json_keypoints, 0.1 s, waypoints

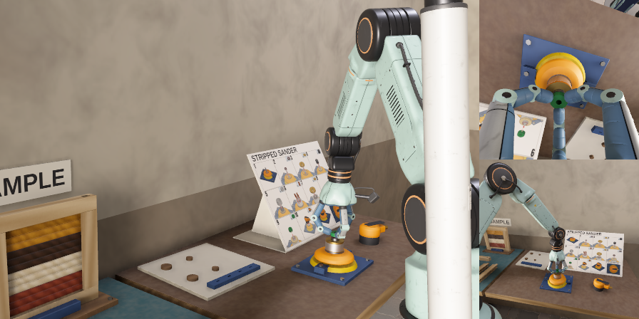R 321 -319 938, 0 -2 -100, 25 97 -1, 20, tips 0 -19 132, 16 8 131, -15 9 132. Base. Camera -204 850 1365, 57 -80 -18, -81 -59 3
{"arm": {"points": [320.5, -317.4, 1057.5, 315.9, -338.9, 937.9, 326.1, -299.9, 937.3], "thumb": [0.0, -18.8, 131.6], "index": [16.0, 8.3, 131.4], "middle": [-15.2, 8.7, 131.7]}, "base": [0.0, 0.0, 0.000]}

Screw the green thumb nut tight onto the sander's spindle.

{"arm": {"points": [321.2, -317.1, 1056.0, 311.2, -328.0, 936.2, 329.9, -310.3, 935.8], "thumb": [0.0, -14.5, 128.8], "index": [8.2, 3.8, 126.9], "middle": [-8.3, 4.4, 127.1]}, "base": [0.1, 0.1, 0.000]}
